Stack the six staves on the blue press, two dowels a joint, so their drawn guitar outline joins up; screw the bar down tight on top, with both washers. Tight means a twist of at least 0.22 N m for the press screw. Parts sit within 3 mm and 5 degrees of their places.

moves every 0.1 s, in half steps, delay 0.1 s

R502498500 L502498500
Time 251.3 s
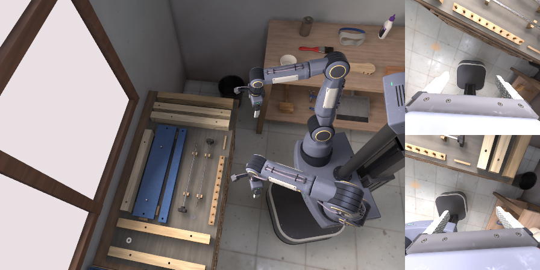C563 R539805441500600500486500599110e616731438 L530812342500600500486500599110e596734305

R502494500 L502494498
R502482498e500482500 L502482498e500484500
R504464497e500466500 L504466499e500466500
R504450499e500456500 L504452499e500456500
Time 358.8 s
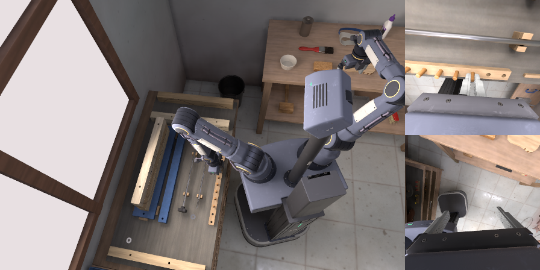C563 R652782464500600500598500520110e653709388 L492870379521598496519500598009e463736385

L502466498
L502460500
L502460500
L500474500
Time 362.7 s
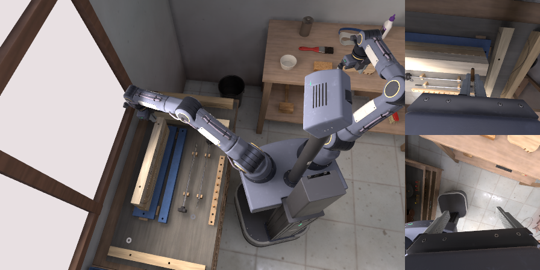C563 R652782464500600500598500520110e653709387 L407817436521598496519500598009e464746404

hold
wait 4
L510506498
L516516497
L514522497
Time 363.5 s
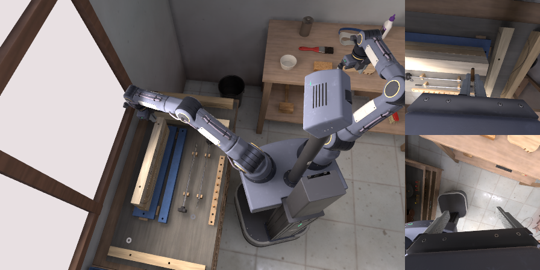C563 R652782464500600500598500520110e653709387 L408818436521598496519500598009e465746404

L510522498
L506522499
L504518497
L502510498
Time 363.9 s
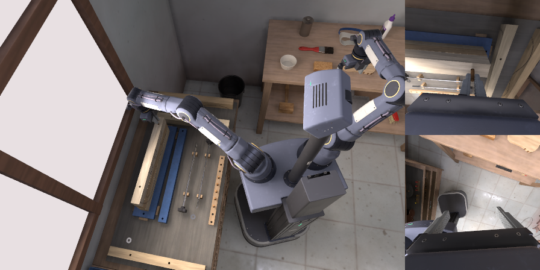C563 R652782464500600500598500520110e653709387 L410823436521598496519500598009e465745404

hold
hold
hold
hold
L502504498
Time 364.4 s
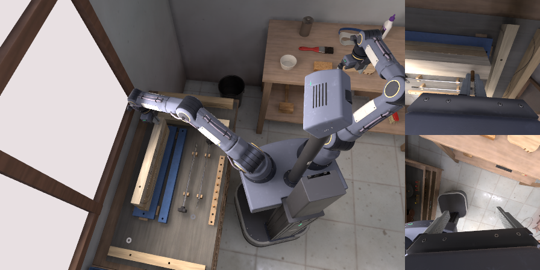C563 R652782464500600500598500520110e653709387 L410824436521598496519500598009e465746404

L502510498
L502516498
L502514500500500500520
hold
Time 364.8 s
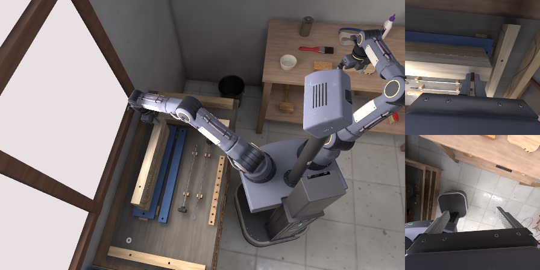C563 R652782464500600500598500520110e653709387 L410827436521598496519500598009e465746405

L502502498
hold
L502496498
L502482498
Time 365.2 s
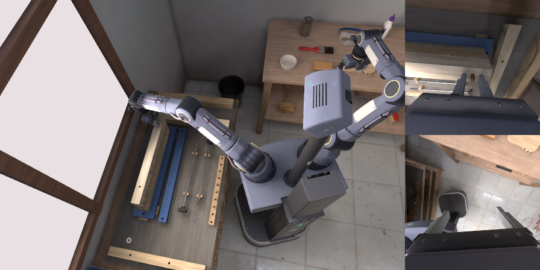C563 R652782464500600500598500520110e653709387 L410828436521598496519500598029e465747405

L503466495
L511452486
L523448469
L542472441
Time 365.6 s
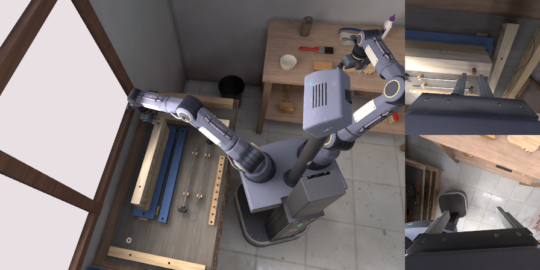C563 R652782464500600500598500520110e653709387 L411821434521598496519500598029e466744403

L554504420
L561526413
L561532413
L561532413
